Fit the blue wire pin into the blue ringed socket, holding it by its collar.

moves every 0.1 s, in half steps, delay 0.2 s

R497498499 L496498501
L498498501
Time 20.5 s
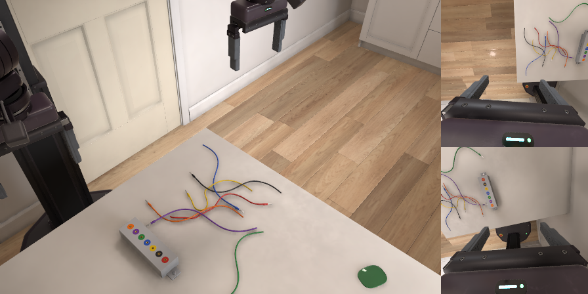C543 R426615348500600500422500437110e353592391 L517607424500600500422500437110e490490477

L501500502497498499500
R497500502 L504502502494494499500
L508504504490492499500
L513508506486488497500e499514527
L516512506482484498500e498518533
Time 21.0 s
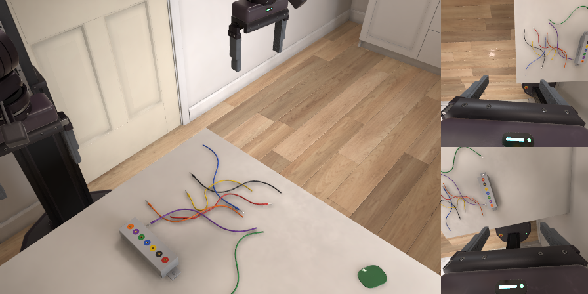C543 R426615348500600500422500437110e353592391 L518607424500600498423499436110e490491479

L518516505479482497500e498526540
L518520502476478497500e496534548
L517524501473476499500e494544552
L515528497470476498500e492554553
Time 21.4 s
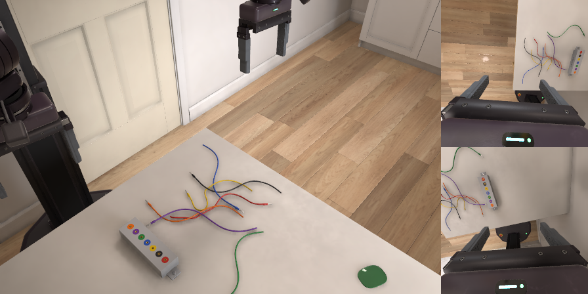C543 R426615348500600500422500437110e353592391 L522610425502599485431491428110e490495488

L513532491469474497500e489562553
L512536485468474495500e485570553
L509538482468476492500e482578545
L510538475471480488500e479586540
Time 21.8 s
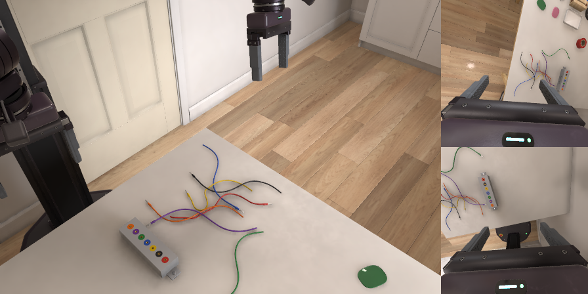C543 R426615348500600500422500437110e353592391 L526617424509593465445475420110e487506500

L509538470475486483500e474598534
R497498499 L508538466481488479500e472604523
L507538464490490473500
L504538459496494472500
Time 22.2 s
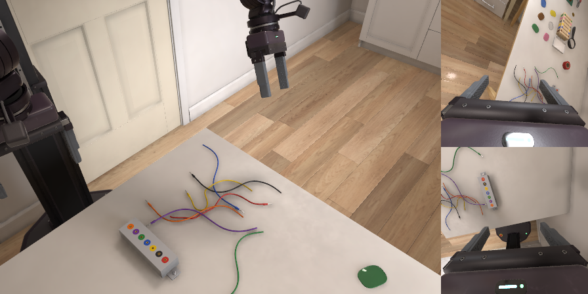C543 R425615348500600500422500437110e353592391 L529626419522582448455461420110e483524508

L497538459503496472500
L490536456507496474500e467598479
L481534450512498478500e463598469
L470534448514500481500e465590461
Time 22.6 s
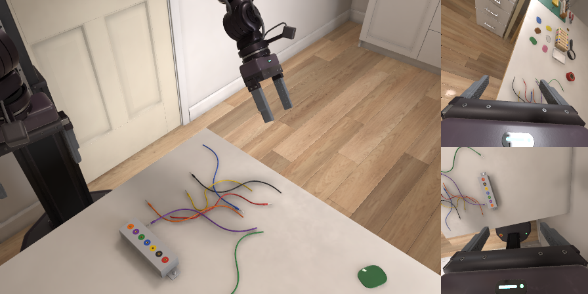C543 R425615348500600500422500437110e353592391 L531636410541574447452468419110e477546509

L464530445514500486500e467578454
L458524444515502490500e468570452
L455518443514504493500e469562449
L452516445514504496500e471552449
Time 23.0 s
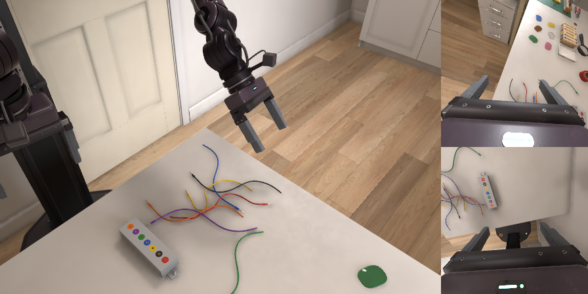C543 R425615348500600500422500437110e353592391 L526644399551573454449483416110e469565501

L451510448513506498500e476544449
L455506453512506499500e479536454
L459502460510506501500e481528457
L463500467509506499500e484522465
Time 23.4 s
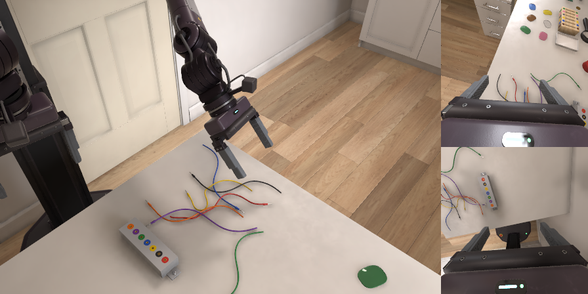C543 R425615348500600500422500437110e353592391 L516648386552576460445494417110e463577490

L471498474507504500500e488516472
L481498482e491512479
L489498491
hold
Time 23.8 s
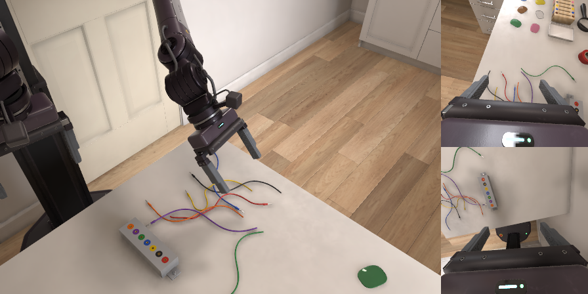C543 R425615348500600500422500437110e353592391 L509648378550579464442500419110e459582483

hold
hold
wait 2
L494496502
hold
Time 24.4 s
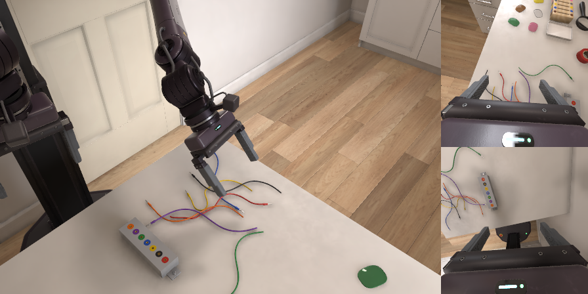C543 R426615348500600500422500437110e353592391 L508648377550579464442500419110e459582482

hold
hold
L498514501502502499460
L498534501502502499460
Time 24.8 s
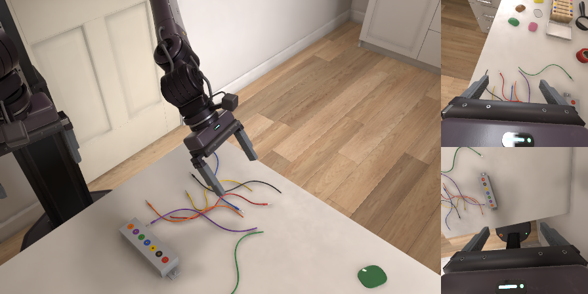C543 R425615348500600500422500437110e353592391 L507648377550579464442500419110e459582483

L498560501500500500460
L498576501
L498564501500500500460
L498542501499500498460
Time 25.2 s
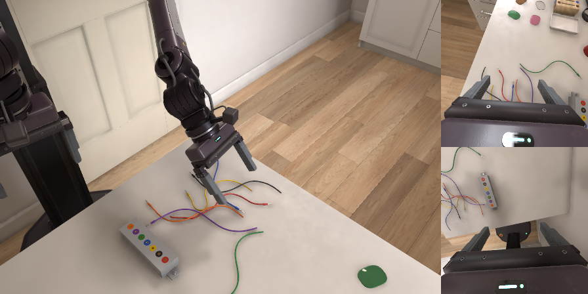C543 R426615348500600500422500437110e353592391 L508658377550579464442500419096e458583480

L496520501499500498460
L497504502500500500460
L498498501500500500470
hold
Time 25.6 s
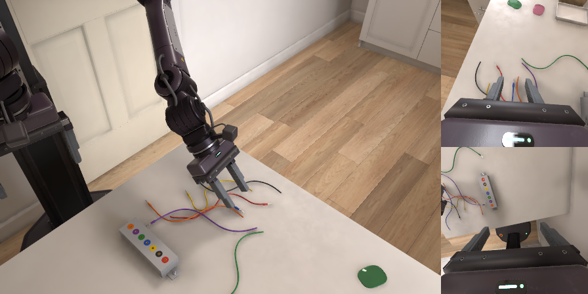C543 R426615348500600500422500437110e353592391 L508667377550579464441500419039e457585476

hold
L503502498500500500497
L511510495
L519518492
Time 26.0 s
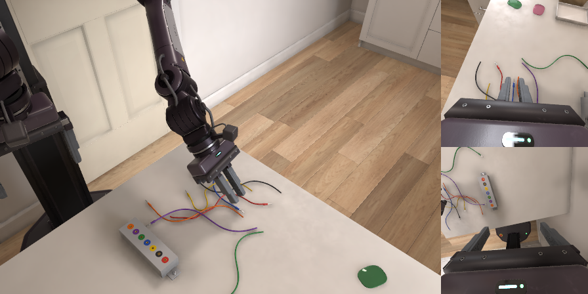C543 R425615348500600500422500437110e353592391 L508667377550579464441500419013e457585476

L522522490
L521518491
L513514494
L506512498
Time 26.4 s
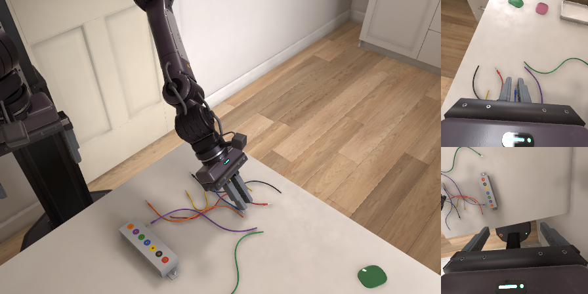C543 R426615348500600500422500437110e353592391 L513671375550579464442500419013e457586471

L498514501
L496510501
L497504499
L496500498
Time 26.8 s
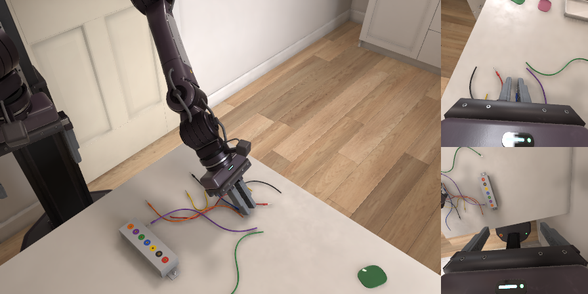C543 R426615348500600500422500437110e353592391 L514675375550579464441500419013e457586468

L491500497
L487498502
L483498507
L482498509
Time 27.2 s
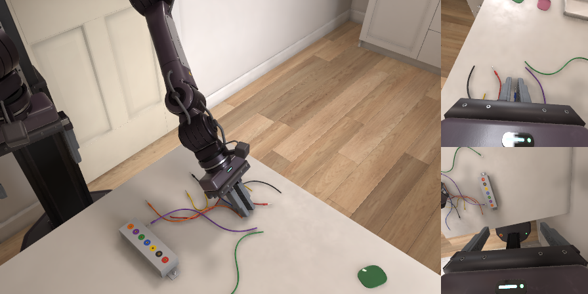C543 R426615348500600500422500437110e353592391 L513675374550579464441500419013e456586467

L481498510
L482498512
L484498508
L489500505
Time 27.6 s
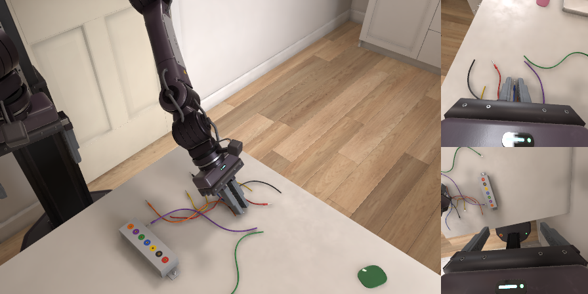C543 R425615348500600500422500437110e353592391 L509675376550579464441500419013e455587470

hold
L497500502
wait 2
L495500503
L495500503501500502487
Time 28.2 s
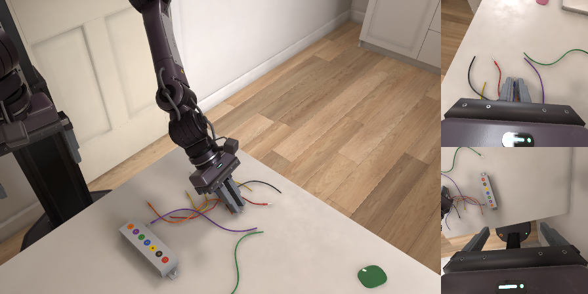C543 R425615348500600500422500437110e353592391 L508675377550579464441500419013e455587471

hold
hold
hold
hold
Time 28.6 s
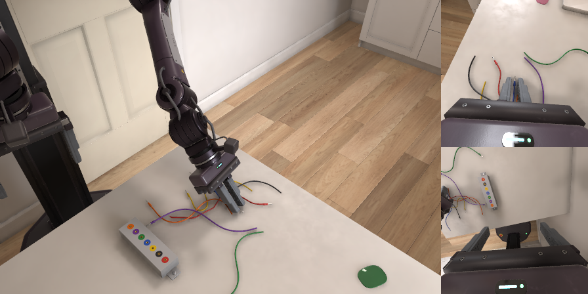C543 R426615348500600500422500437110e353592391 L508675377550579464441500419013e455587472

L497500499500500500500
L497500499
hold
hold
L500496493
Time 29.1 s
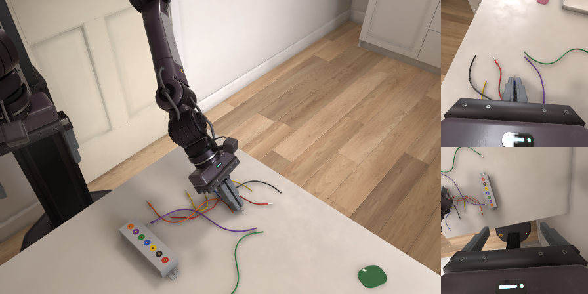C543 R425615348500600500422500437110e353592391 L508675378550579464442500419004e455587472

L505490482
L514484467e512496468
L519484456
L521486448
L517488443
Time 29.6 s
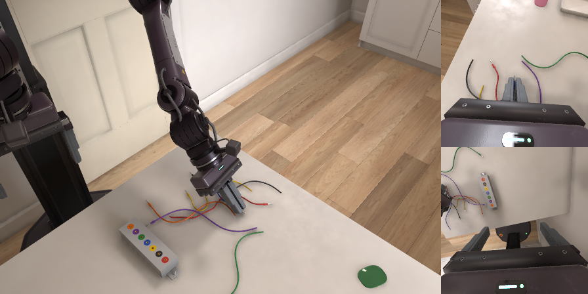C543 R425615348500600500422500437110e353592391 L509674374550579464442500419004e456586468

L509488441
L499486443
L489480447499498503500
L480478456499494510500
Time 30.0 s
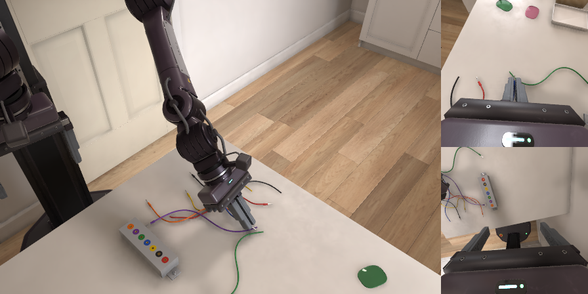C543 R426615348500600500422500437110e353592391 L514672362550579464442500419004e457586456

L468474470500486522500
L462470487500480533500
L456472498500476540500
L455474504498472544500
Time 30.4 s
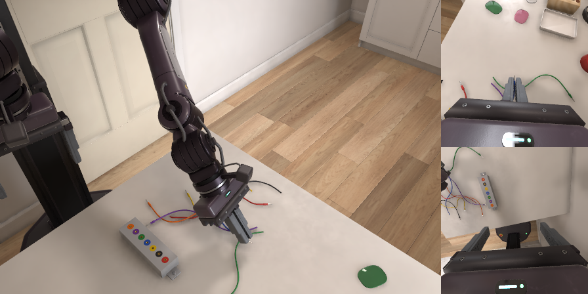C543 R425615348500600500422500437110e353592391 L510668352545583467446495416004e455585448

L453478505499472546500
L450482504500472548500
L450484504500472548500
L450486504499472546500
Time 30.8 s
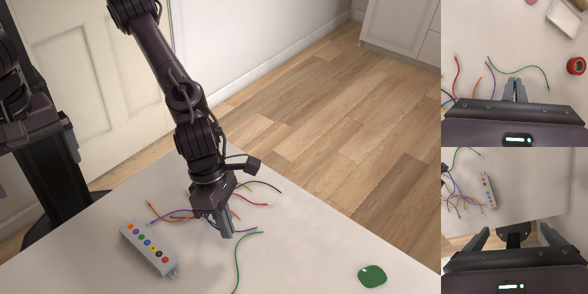C543 R425615348500600500422500437110e353592391 L501662352521594472468480407004e449587445

L450490504499472546500
L450494504500472548500
L450498504500472548500
L449500503499472546500
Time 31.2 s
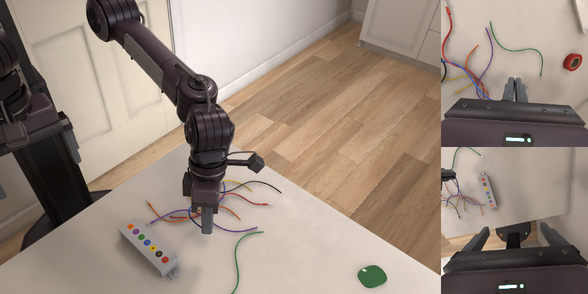C543 R425615348500600500422500437110e353592391 L490660352493596473498473404004e440587436

L448502505499472546500
L448504505499472546500e501486476
L446506505499472546500e512488482
L450506504499472546500e518488488
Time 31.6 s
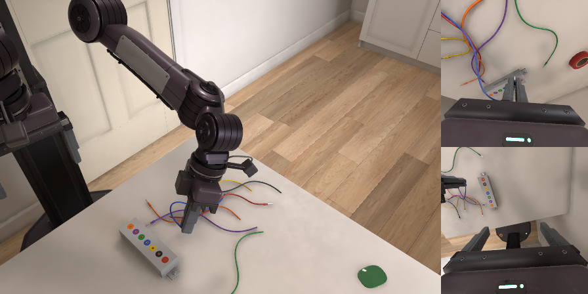C543 R425615348500600500422500437110e353592391 L479660353465588468528477407004e435584428

L450508504499472546500e518490491
L455508504499474542500
L464506504500482529500
L478502503500490519500
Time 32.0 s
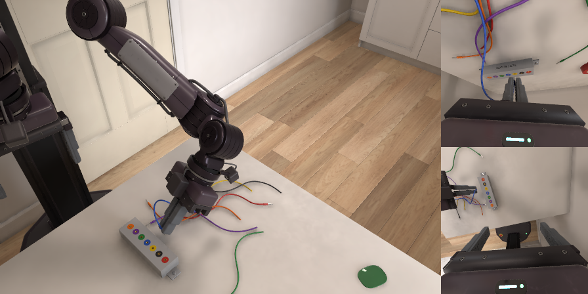C543 R425615348500600500422500437110e353592391 L468662353445572457554491416004e437582425

L488500501501494509500
hold
L498498504500500500500
hold
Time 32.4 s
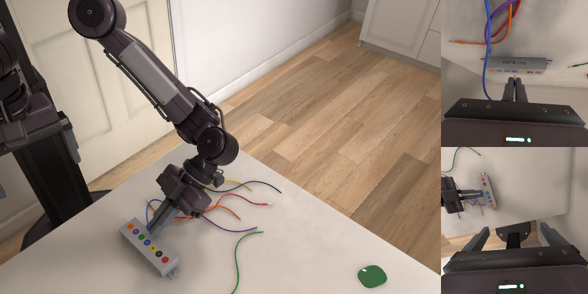C543 R425615348500600500422500437110e353592391 L463663353438562451562500422004e437581424

hold
L498498501
hold
L494500499
L489504495497500499500
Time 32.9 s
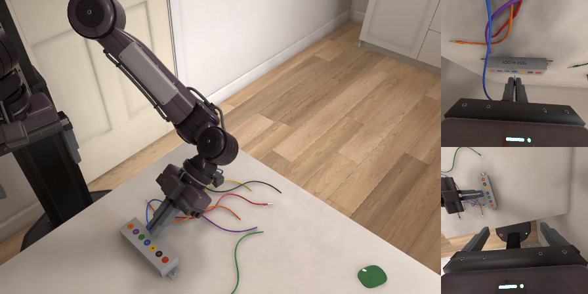C543 R425615348500600500422500437110e353592391 L463663353438562451562501422004e437581424

L487506494
L491506497
L494504499
hold
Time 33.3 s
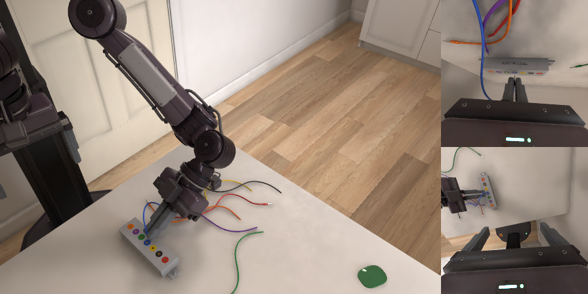C543 R425615348500600500422500437110e353592391 L461665352438561451562500422004e438581425

L497498502
hold
hold
hold
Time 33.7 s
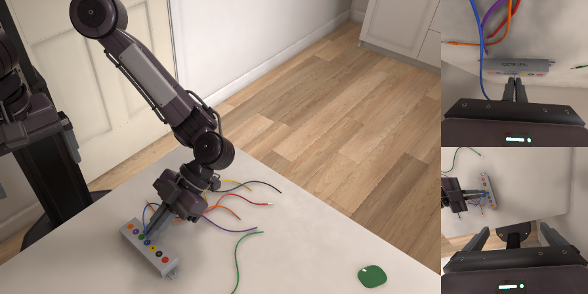C543 R425615348500600500422500437110e353592391 L461665352438561451562500422004e438581425

L496500501
hold
L497500499
L497502499
L496508501499500498500
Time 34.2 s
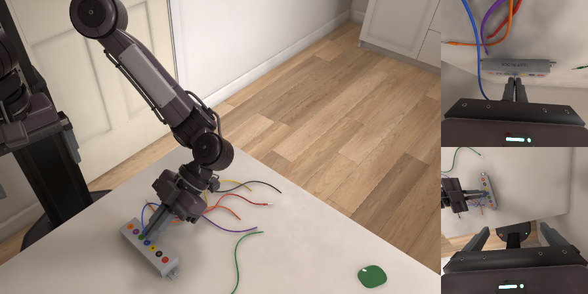C543 R425615348500600500422500437110e353592391 L460666352438561451562500422004e438581425

L497512502
hold
L499504503
hold
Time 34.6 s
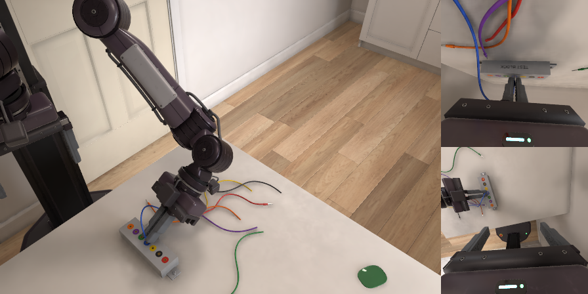C543 R425615348500600500422500437110e353592391 L460667352438561450562499422004e440581425

hold
L498500501
L498500501500500500510
L498500501500500500508
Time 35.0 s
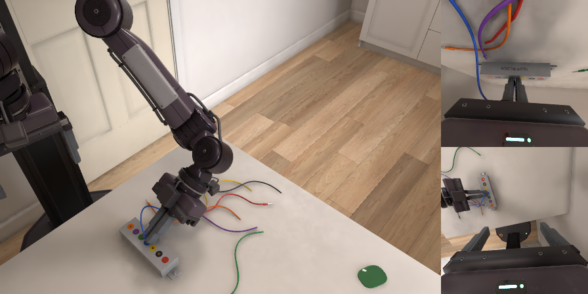C543 R425615348500600500422500437110e353592391 L460668352438561450562499422004e441581426

hold
hold
hold
L495500503
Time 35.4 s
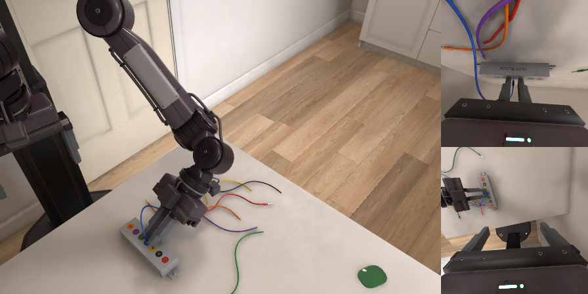C543 R425615348500600500422500437110e353592391 L461668351438561450562499422014e441581426

hold
hold
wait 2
L489490498
L484480494502500499488
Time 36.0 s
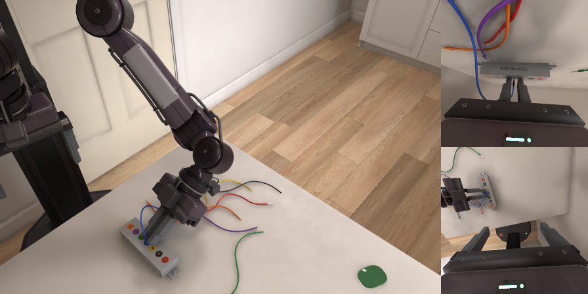C543 R425615348500600500422500437110e353592391 L460668352438561450562499422012e441581426

L488482493
hold
hold
L499498503
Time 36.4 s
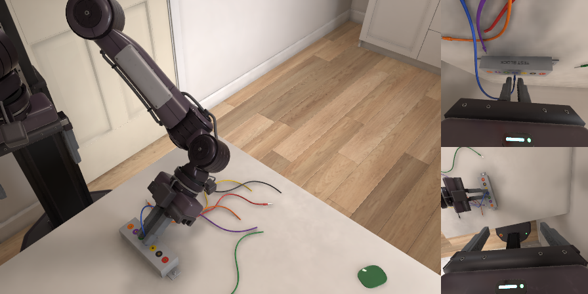C543 R425615348500600500422500437110e353592391 L459665350439562451562500422011e437582424

hold
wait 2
L499504503
L499508503
L499512503
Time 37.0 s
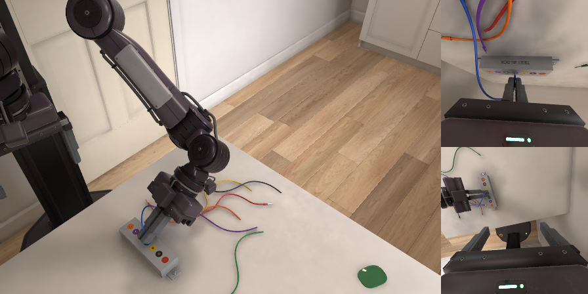C543 R425615348500600500422500437110e353592391 L458665350438561451562499422004e437581424

L499516503
L499514503
L499512503
hold
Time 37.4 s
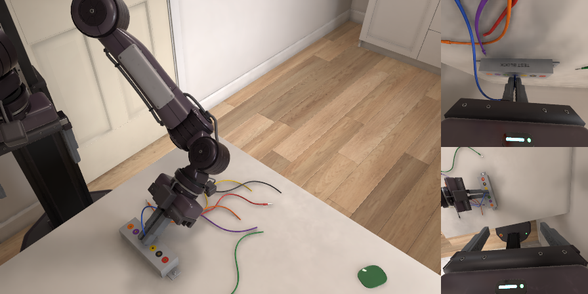C543 R425615348500600500422500437110e353592391 L458667350438561450562499422004e440581425

hold
hold
L499504503
L499500503
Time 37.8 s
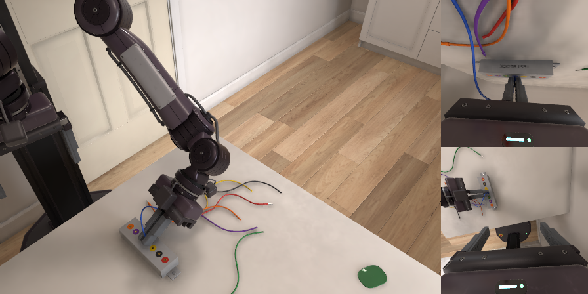C543 R425615348500600500422500437110e353592391 L458667350438561450562499422004e441581425

L498498501
hold
L498496501
hold
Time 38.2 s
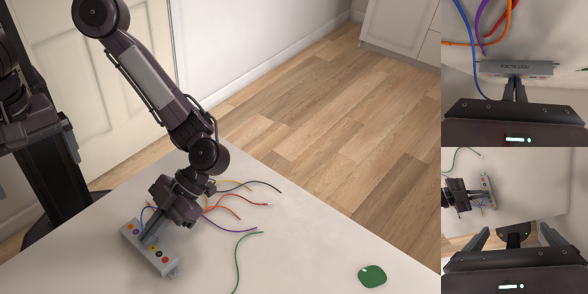C543 R425615348500600500422500437110e353592391 L458668350438561451562500422004e439581425

hold
hold
L499502503
L499508503
hold
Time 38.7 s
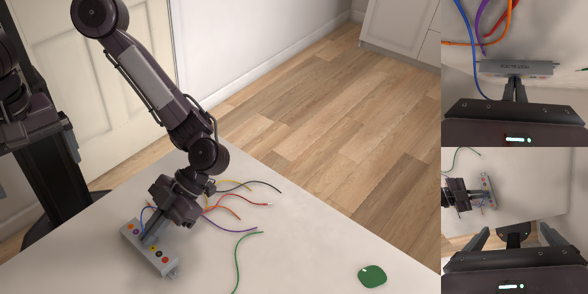C543 R425615348500600500422500437110e353592391 L458668350438561451562500422004e439581425

L499506503
L498502501
L498500501502498499514
hold
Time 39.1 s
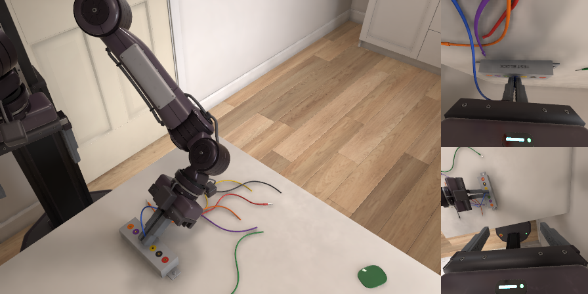C543 R425615348500600500422500437110e353592391 L458668350438561450562499422004e441581425

hold
L499500503499500498500
hold
hold
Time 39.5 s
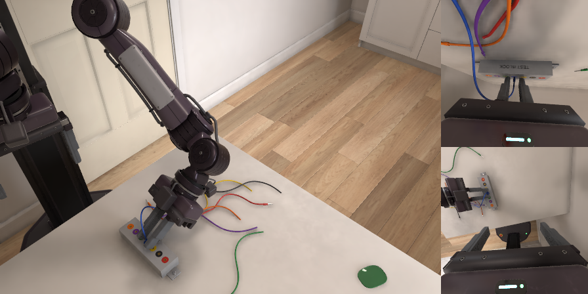C543 R425615348500600500422500437110e353592391 L459668350439561450563499422018e439581425

hold
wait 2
L506492508
L517482518
L534464530
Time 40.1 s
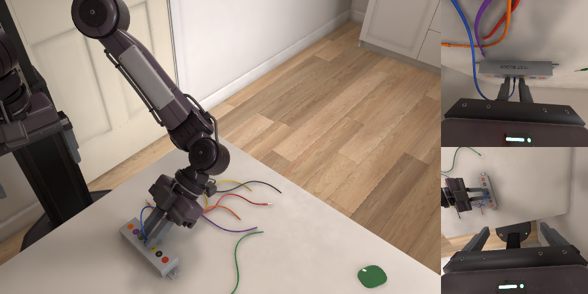C543 R425615348500600500422500437110e353592391 L459668350439561450562499422018e439581425

L543448536
L540446536e506494494
L530454528e517494496
L517474518e516494499
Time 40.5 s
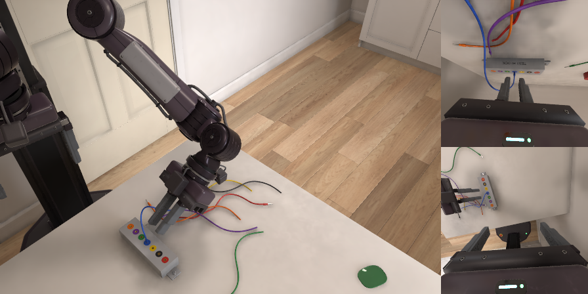C543 R425615348500600500422500437110e353592391 L466661356439562450563499422018e436581424

L503490505e512496499
Le508498502
hold
L498496501
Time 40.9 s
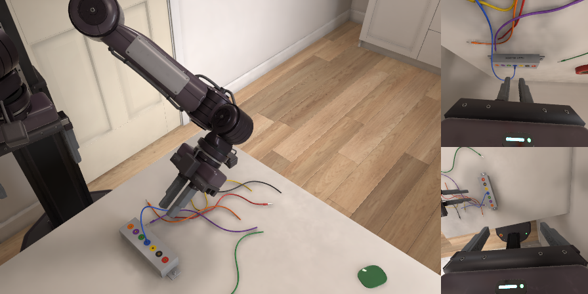C543 R426615348500600500422500437110e353592391 L470655360439561450563499422018e438580423

hold
hold
hold
hold
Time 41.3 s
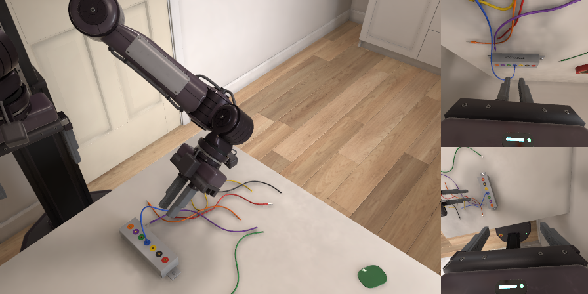C543 R425615348500600500422500437110e353592391 L470655360439561450562499422018e438580423

hold
hold
hold
hold
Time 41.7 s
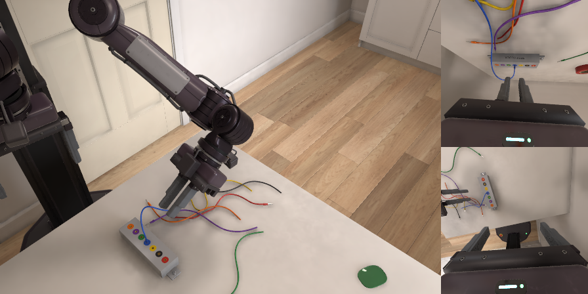C543 R425615348500600500422500437110e353592391 L470655360439561450562499422018e438580423

done
